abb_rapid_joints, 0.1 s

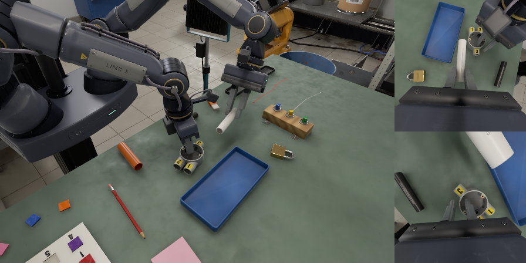R joints -19 55 13 77 -31 55 -12, 534 44 27, 8 12 -99, 84 -54 0, 22. L joints 11 47 17 63 -2 70 -86, 606 160 102, 3 -50 -86, -100 -6 0, 19. Torso joints 477. Camera 831 -334 521, -42 60 -68, 82 58 0
T_ROB_R: MoveAbsJ [-18.9,55.0,13.2,77.0,-30.5,54.8,-12.1], vmax, fine, tool0;
T_ROB_R: g_MoveTo 22.5;
T_ROB_L: MoveAbsJ [11.3,46.6,16.8,63.2,-2.1,69.5,-85.8], vmax, fine, tool0;
T_ROB_L: g_MoveTo 18.6;
Set_torso [477.2];

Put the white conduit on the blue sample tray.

T_ROB_R: MoveAbsJ [-19.1,51.5,14.0,76.9,-29.3,58.3,-13.0], vmax, fine, tool0;
T_ROB_L: MoveAbsJ [8.2,49.7,16.5,60.1,-2.6,69.1,-83.5], vmax, fine, tool0;
T_ROB_L: g_MoveTo 0.0;
